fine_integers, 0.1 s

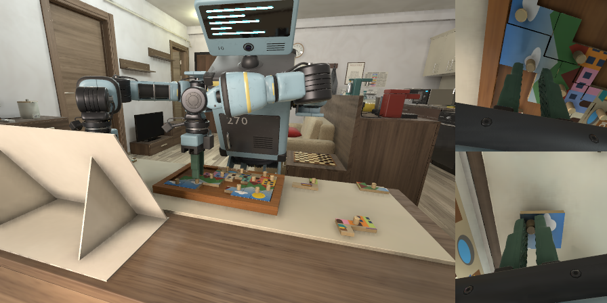R 564 -346 62, -1 0 -100, -98 -19 1, 11. L 493 -77 66, 0 0 -100, -100 0 0, 21. Base. Camera 1049 166 296, -93 -26 -26, -27 96 2
56415,-34563,6158,24173,-19975,-54,1073,49256,-7733,6639,22238,-22163,-5,2055,0,0,0

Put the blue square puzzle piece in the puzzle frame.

56030,-32909,8658,22533,-21812,-61,0,48438,-5127,7739,22431,-21968,-5,2055,-13,-10,1
